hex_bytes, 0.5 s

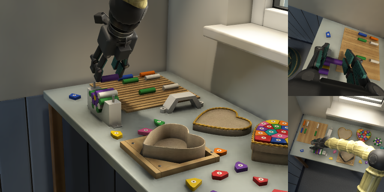R -91 382 1207, -26 82 51, 88 -2 48, 49. Camera 1295, 1 35 94, 100 -1 0

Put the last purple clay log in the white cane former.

7586B17B8800800800937
